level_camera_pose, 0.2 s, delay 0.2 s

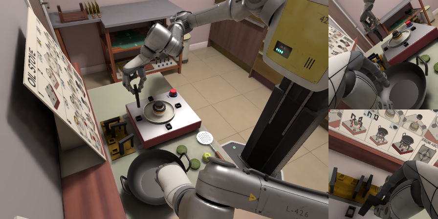R -113 509 644, 3 99 -16, -97 -1 -25, 7, tips 16 38 134, 25 61 135, 7 61 135, -11 47 60. L 27 541 246, -9 98 19, 42 20 -88, 26, tips 15 -30 134, 25 -71 135, 7 -72 135, -11 -43 71. Base. Camera 699, 1 69 72, 100 -1 0
R472627411503599484403499475007t500500500i500500500m500500500r500500500 L507635312491598519542520412026t500500500i500500500m500500500r500500500 B500500500

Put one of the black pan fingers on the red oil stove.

R483622413512598486426499432000t501521492i499490496m499490495r500499500 L507635312491598518542520412026
